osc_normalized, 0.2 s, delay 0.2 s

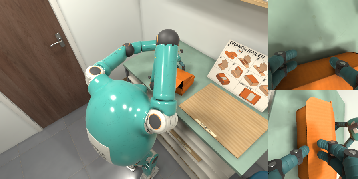R 376 4 136, 71 29 -64, 67 -1 74, 14, tips 0 -16 145, 12 15 146, -12 15 146. L 613 12 61, 16 -31 -94, -24 -93 27, 59, tips 0 39 146, 12 -37 147, -12 -38 146. Base. Camera -281 -439 979, 43 50 -75, 65 -75 -12

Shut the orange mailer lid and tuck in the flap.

[0.068, -0.004, 0.087, -0.011, -0.082, -0.006, 0.77, 0.000, 0.000, 0.000, 0.000, 0.000, 0.000, 0.000, 0.000, 0.000, 0.000, 0.000, 0.000, 0.000, 0.000, 0.000, 0.06, 0.000, 0.000, 0.000, 0.000, 0.000, 0.000, 0.000, 0.000, 0.000, 0.000, 0.000, 0.000]
